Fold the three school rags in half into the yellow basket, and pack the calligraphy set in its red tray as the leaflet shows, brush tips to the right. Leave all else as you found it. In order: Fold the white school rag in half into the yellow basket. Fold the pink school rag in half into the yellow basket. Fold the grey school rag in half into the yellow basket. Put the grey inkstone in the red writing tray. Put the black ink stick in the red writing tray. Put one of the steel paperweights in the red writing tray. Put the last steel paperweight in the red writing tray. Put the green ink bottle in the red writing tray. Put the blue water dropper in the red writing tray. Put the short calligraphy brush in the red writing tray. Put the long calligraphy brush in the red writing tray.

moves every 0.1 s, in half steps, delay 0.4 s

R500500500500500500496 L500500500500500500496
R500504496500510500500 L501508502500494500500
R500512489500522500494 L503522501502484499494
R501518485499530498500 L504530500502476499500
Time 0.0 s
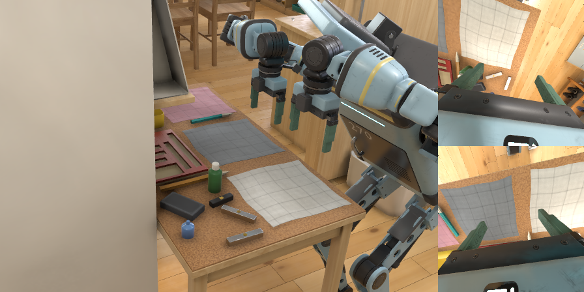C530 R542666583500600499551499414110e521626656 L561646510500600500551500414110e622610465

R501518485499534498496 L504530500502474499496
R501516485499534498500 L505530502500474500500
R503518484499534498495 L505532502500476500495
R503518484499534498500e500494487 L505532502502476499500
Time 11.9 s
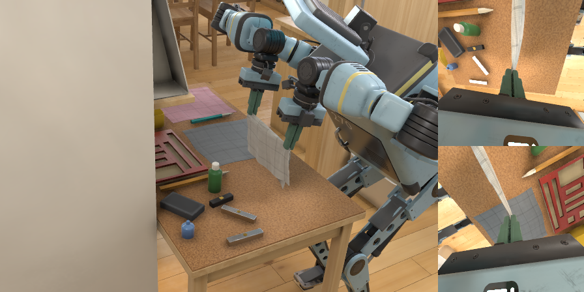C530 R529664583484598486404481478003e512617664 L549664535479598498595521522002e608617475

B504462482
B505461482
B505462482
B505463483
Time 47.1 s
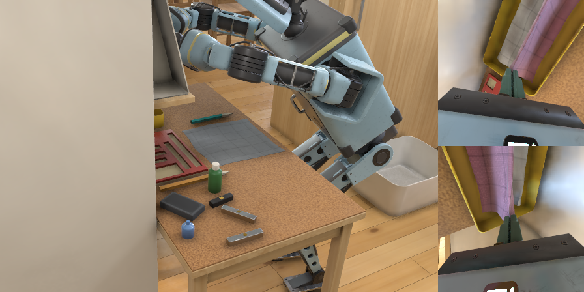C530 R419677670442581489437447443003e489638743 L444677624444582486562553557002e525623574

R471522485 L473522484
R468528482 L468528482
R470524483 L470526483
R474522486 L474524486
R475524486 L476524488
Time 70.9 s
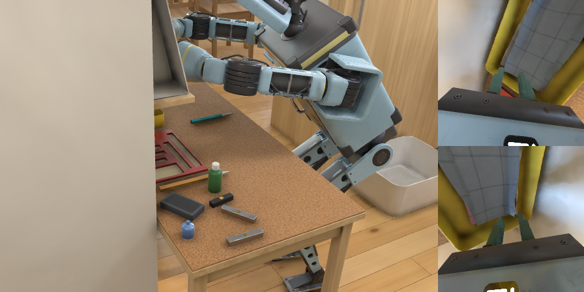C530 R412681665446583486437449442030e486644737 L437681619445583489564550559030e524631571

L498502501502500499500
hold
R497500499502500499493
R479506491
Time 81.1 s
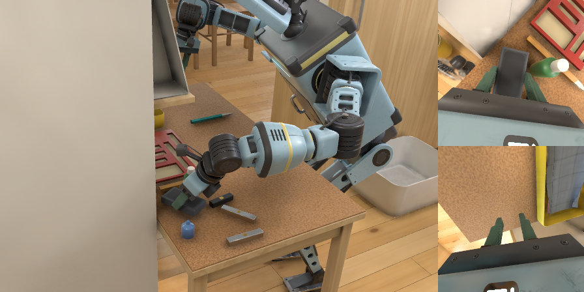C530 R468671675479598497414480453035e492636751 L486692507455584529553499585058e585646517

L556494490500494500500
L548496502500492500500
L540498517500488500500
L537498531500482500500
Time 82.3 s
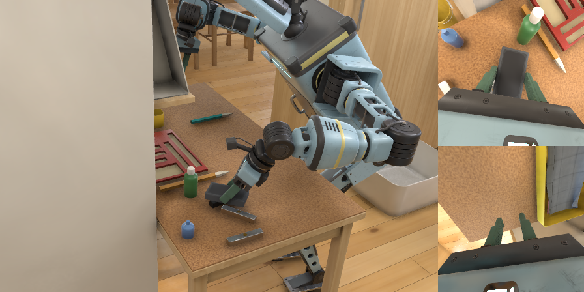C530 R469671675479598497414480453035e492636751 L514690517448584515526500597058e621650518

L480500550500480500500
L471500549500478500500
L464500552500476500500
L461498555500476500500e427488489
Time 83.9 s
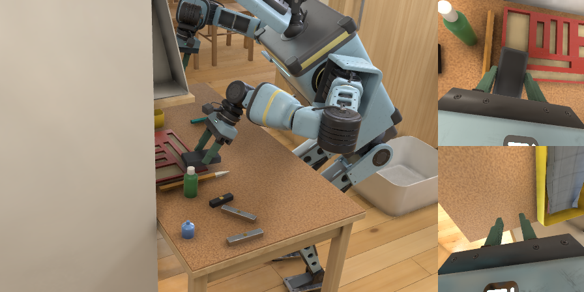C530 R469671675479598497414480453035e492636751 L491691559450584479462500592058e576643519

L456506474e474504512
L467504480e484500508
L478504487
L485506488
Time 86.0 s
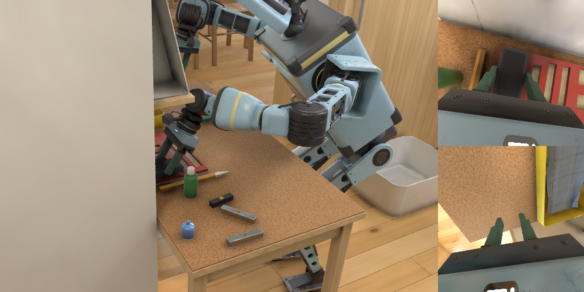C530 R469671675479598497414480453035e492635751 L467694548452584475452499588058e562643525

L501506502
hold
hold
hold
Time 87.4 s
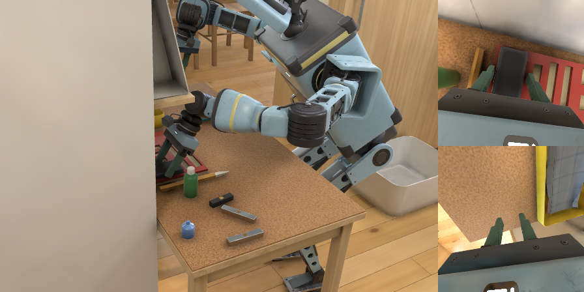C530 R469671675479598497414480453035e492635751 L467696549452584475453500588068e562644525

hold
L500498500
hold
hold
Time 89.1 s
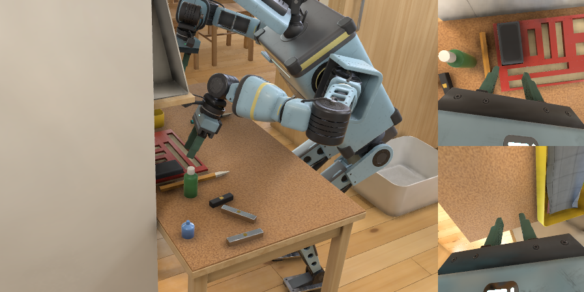C530 R469671675479598497414480453035e492636751 L488685556458590487488509599050e575639520

L522492492500530494500
L522494492501530491500e522494496
L524494489501530491497
L523494487499530492500
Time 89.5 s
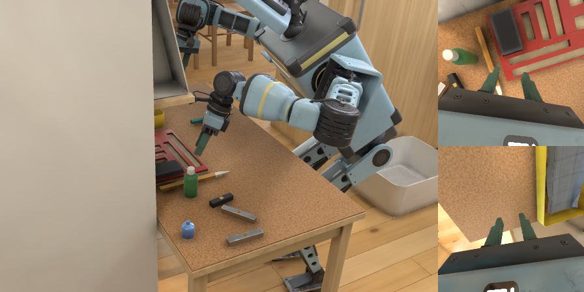C530 R469671675479598497414480453035e492636751 L493683556463593494509510599047e580639518

L525494486499530492500
L524494485499530492500
L523494483499532492496
L523494483502530493500
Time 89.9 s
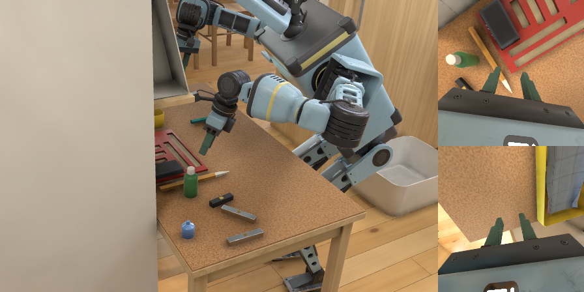C530 R469671675479598496414480453035e492636751 L499681553469595502535509593044e585639517

L523494483501530491500
L521496482499530492500
L521498482499530492497
L522498479499530492500
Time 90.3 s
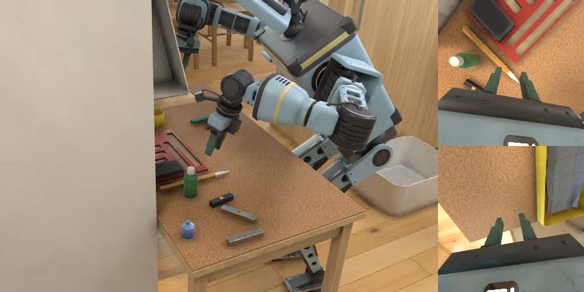C530 R469671675479598497414480453035e492636751 L504680550475596508554507584040e589640516

L520498480499532492500
L518498480500530494500
L516498481500530494500
L516500479503532497500
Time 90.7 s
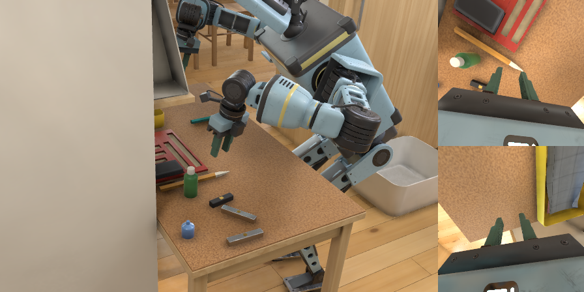C530 R469671675479598497414480453035e492636751 L509679546483598513572503570037e591641516

L513502478507532502497e515500499
L512502476508530505500
L512500476508532505500
L512502474508532505500
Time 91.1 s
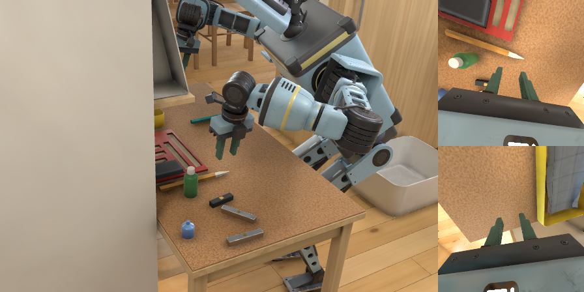C530 R469671675479598497414480453035e492636751 L513679542491598516586499551037e592641516

L509502473508532505500
L511504472508532505500
L511504472508532505500
L511504472508532505500
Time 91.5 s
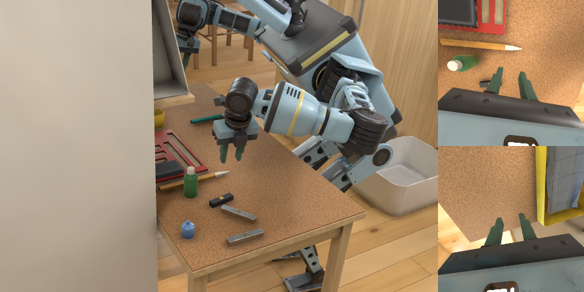C530 R469671675479598496414480453035e492635751 L516679536493597524596500528034e595642516

L509506473508532504500
L507506472508532504500
L505506474508532505500
L504508477508530505500
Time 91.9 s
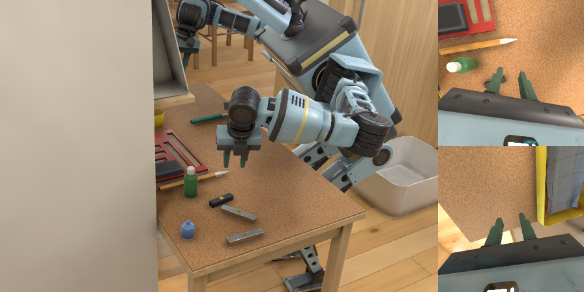C530 R469671675479598497414480453035e492635751 L518680530496594533600503501034e596643515

L502508478508530504500
L499508479508532505500
L498508484508532505500
L497508486508532505500e473494502
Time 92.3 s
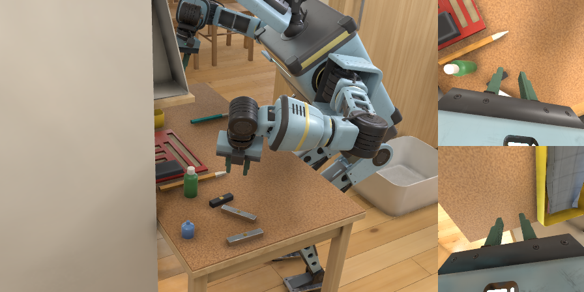C530 R469671675479598497414480453035e492635751 L520682524502592539597508478034e594644516

L494508489508532504500
L490510491505530502500
L488514492501526502500
L484518491500524500500
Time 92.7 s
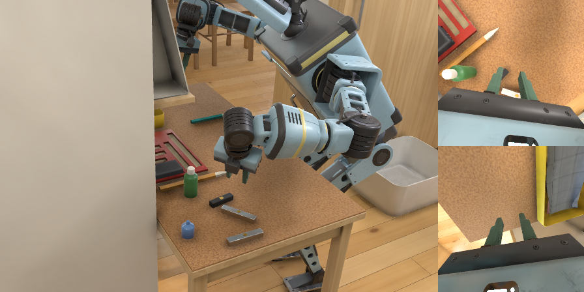C530 R469671675479598497414480453035e492635751 L520683520507590543590513458034e589644516

L480520492500524500500
L476524494500526500500
L474526495498526501500
L471526496498524501500
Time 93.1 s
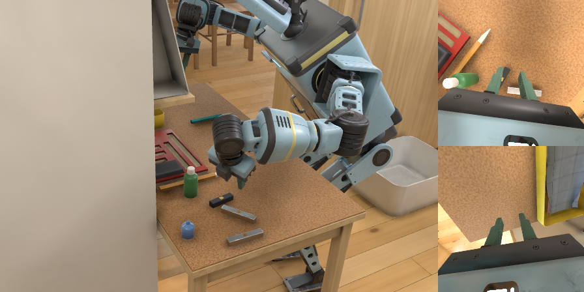C530 R469671675479598497414480453035e492635751 L517686518515589543579516440034e581644518

L471524498500522500500
L480516499500514500500
hold
hold
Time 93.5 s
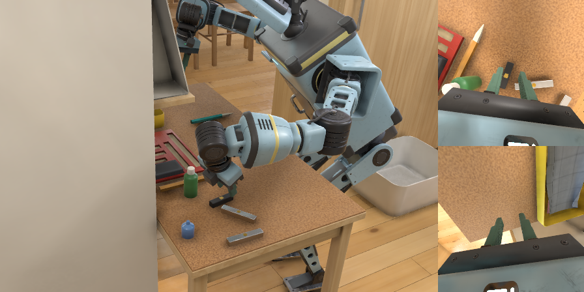C530 R469671675479598497414480453035e492635751 L512691517523589540566516426034e571646521

hold
L500502500500500500496
L497504499500500500494
L497506499
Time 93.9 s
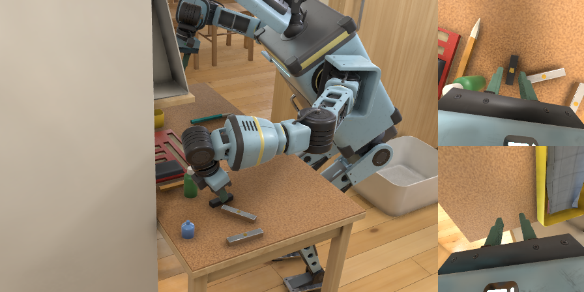C530 R469671675479598497414480453035e492635751 L509694517527589538559516421034e567646522

L498506501500502500497
L498506501
L498506501
L500506500
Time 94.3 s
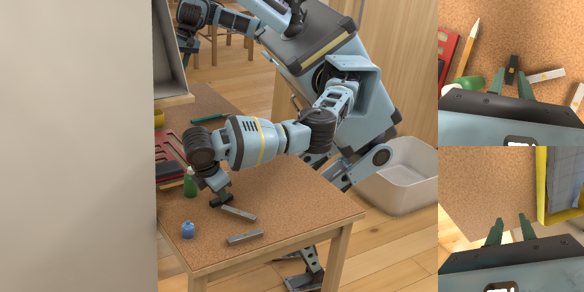C530 R469671675479598497414480453035e492635751 L508694517527589538559516421028e567646522

L499508498
L499508498
L498508501
L498510501
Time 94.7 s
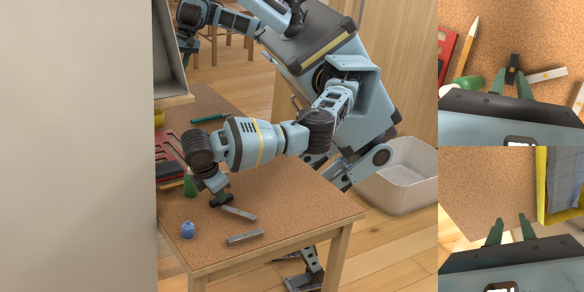C530 R469671675479598497414480453035e492636751 L508696517527589537558516420025e566647523

L500510500
hold
hold
L500500500
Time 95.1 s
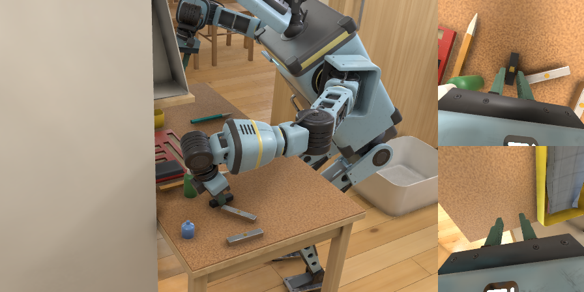C530 R469671675479598497414480453035e492635751 L508697517527589537558516420025e566648523

hold
L500500500500500500495
hold
L500500500500500500495
hold
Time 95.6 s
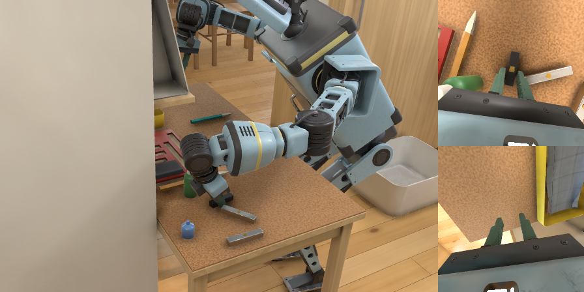C530 R469671675479598497414480453035e492635751 L508698517527589537558516420025e566648523

hold
hold
L503490501500500500495
L504480500
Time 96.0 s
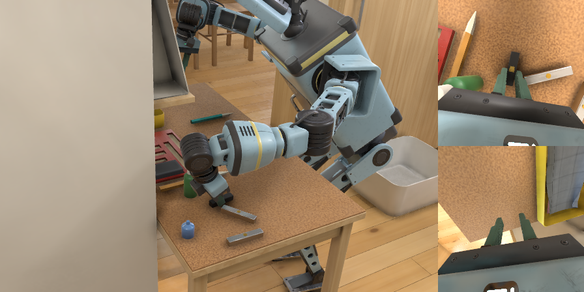C530 R469671675479598497414480453035e492635751 L508698517527589537558516420018e566648523

L505474502500500500505
L508474504500498500500
L511474507500490500500
L515476507499480498500
L519476506500476500500
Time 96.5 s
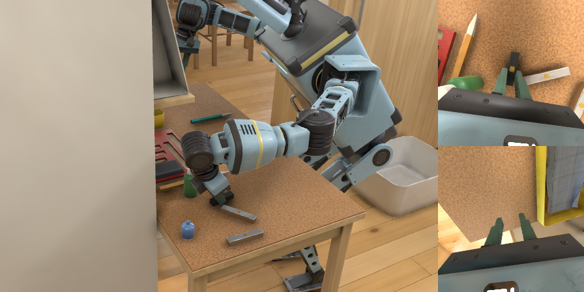C530 R469671675479598497414480453035e492636751 L509696517527589537559516420017e567647522

L524476506500474500500e543488484
L526476507500474500500
L524478508502476499500
L522482507502476499500
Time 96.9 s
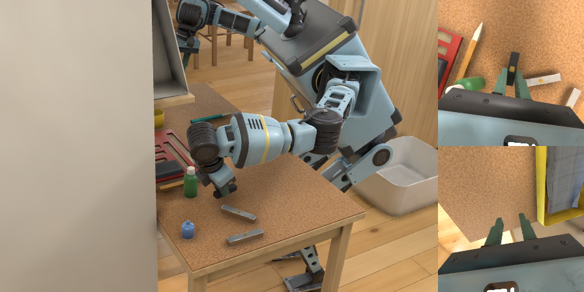C530 R469671675479598497414480453035e492636751 L511690518523589539566515427017e573645520

L517486506500474500500
L512490508497472499500
L509492512494470496500
L505494513492468495500
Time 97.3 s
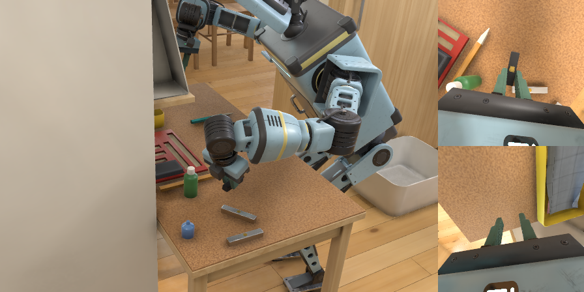C530 R469671675479598497414480453035e492636751 L517685519515589543579515441017e583644517

L501494515492468495500
L501494519492468495500
L499494522492468495500
L496494523492468495500
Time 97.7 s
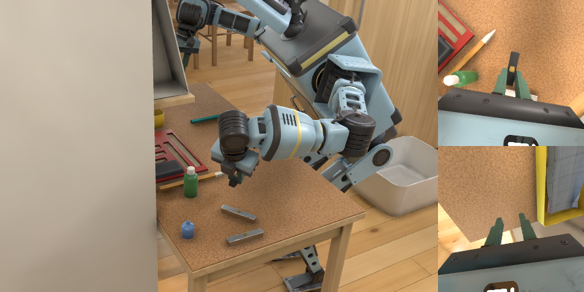C530 R469671675479598497414480453035e492636751 L519683522508590543591512459017e591644516

L495494526492468495500
L493496528492468496500
L492496529492468496500
L490496529492468495500
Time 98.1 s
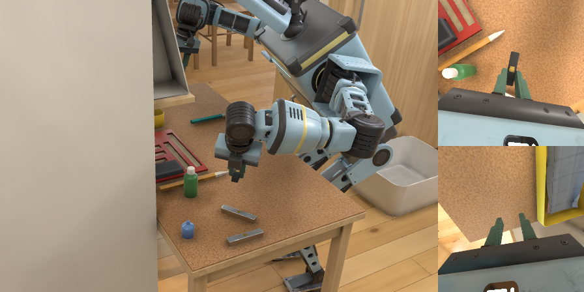C530 R469671675479598497414480453035e492636751 L519682526501593538598506482017e595644515

L489496528492468495500e494490502
L487496528492468495500e495490504
L488498530492468495500e491490503
L488500530492468495500
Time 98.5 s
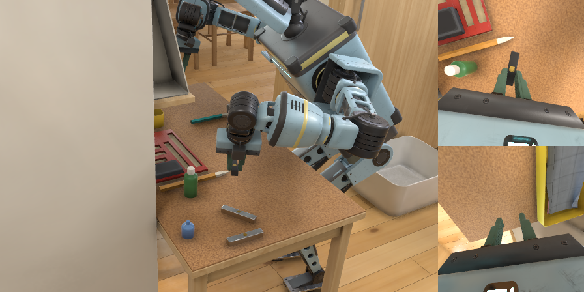C530 R469671675479598497414480453035e492636751 L517681532496595531600502506017e596644515

L486498526492468495500
L486498525492468495500
L484500525492468496500
L482500526494468500500
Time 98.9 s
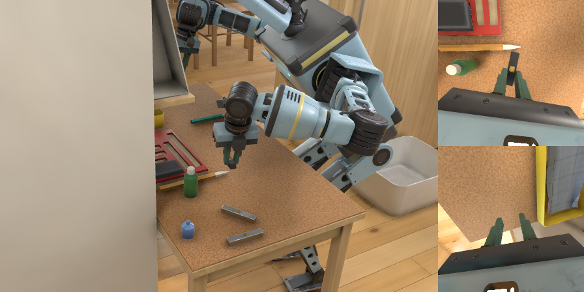C530 R469672675479598497414480453035e492635751 L515680538493597524595499530017e594642516

L480500527498466505500
L478502527500466506500
L476504528500466506500
L474504529500466506500
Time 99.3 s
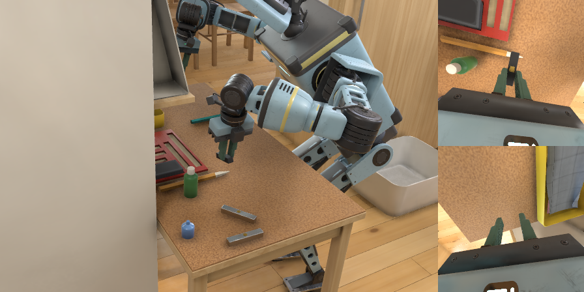C530 R469671675479598497414480453035e492635751 L511680544491598516585499553017e590640516

L473504529500466506500e481490505
L473504529500466506500
L473504529500466506500
L472508528500466506500
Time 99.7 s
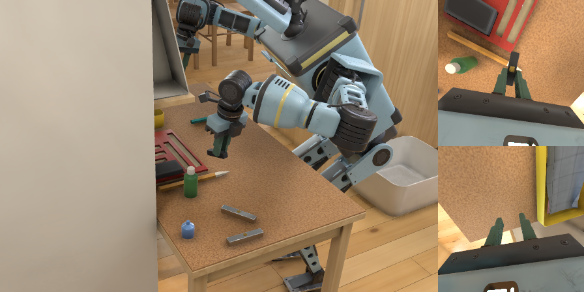C530 R469671675479598497414480453035e492635751 L506681550483598512568503573017e587640517

L470508528500466506500
L471508526498466507500
L471506526498466507500
L472506523500466506500e468490512
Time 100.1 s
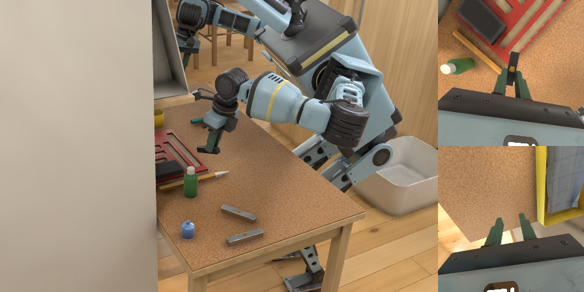C530 R469671675479598497414480453035e492635751 L500682557476597507547506588017e581638518

L472508521500464506500e465486515
L472508517500464506500
L473508514500466506500
L473508512501472508500
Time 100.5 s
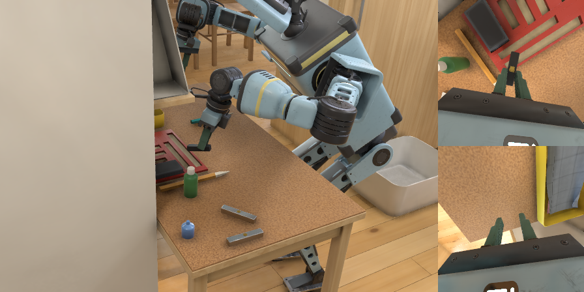C530 R469671675479598497414480453035e492635751 L494683563471596499522508597017e573637521

L470510511501476508500
L464512507503476507500
L459512505503476507500
L456512502503476507500
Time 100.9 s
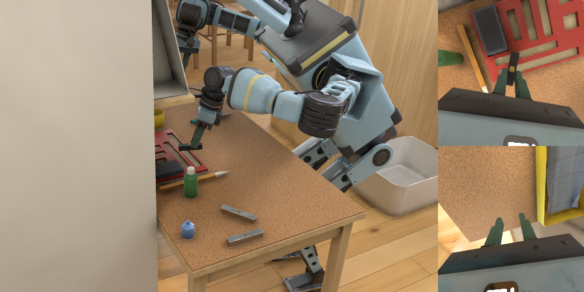C530 R469671675479598497414480453035e492635751 L487685566467594491496508600017e566636524

L454512498503476507500
L456514495503476507500
L459514492503478507500
L464512490503478507500e480500514
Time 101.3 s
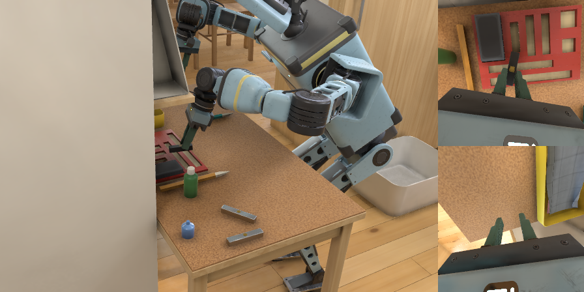C530 R469671675479598497414480453035e492635751 L479688568464592487478505597017e559637527

L468512488503478507500
L474510488501486504500
L478512487
L481510488
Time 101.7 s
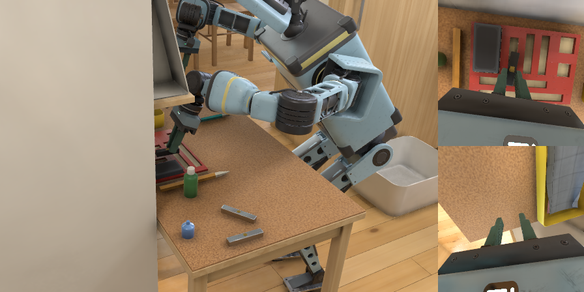C530 R469671675479598497414480453035e492635751 L469691566462591482458501591017e553638531

L483508489
L489504493
hold
hold
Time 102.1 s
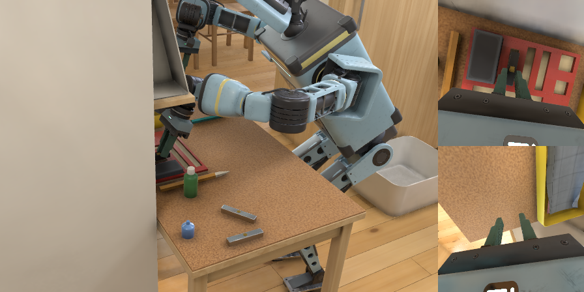C530 R469671675479598497414480453035e492635751 L464693564462590480453499588017e550639533

hold
L501500502
hold
L500500504
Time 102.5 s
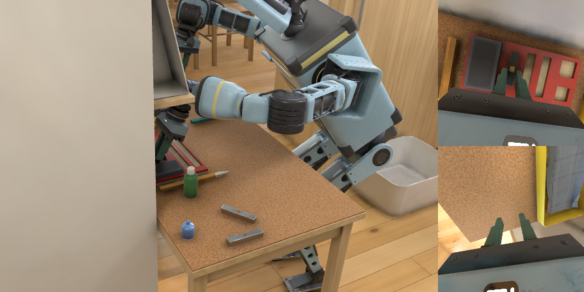C530 R469671675479598497414480453035e492635751 L462694562461590480453499588017e550640533

L499502503
hold
L500502500
L500504500
L500506500
